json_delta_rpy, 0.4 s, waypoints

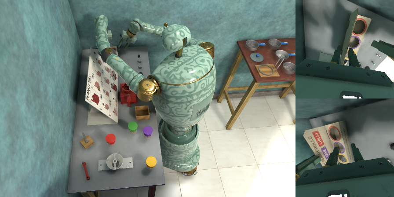R 645 32 98, 26 46 -85, -40 -74 -53, 40. L 675 154 143, 0 0 -100, -48 -88 0, 24. Base. Camera -483 738 1259, 44 -38 -81, -64 -77 1

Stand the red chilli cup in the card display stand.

{"right": {"position": {"x": -0.2, "y": 0.2, "z": -0.1}}, "left": {"position": {"x": 1.3, "y": 1.5, "z": 28.0}, "rotation": {"roll": 0.2, "pitch": -0.1, "yaw": 0.0}}, "base": {"forward": 0.0, "left": 0.1, "turn_left": 0.0}}
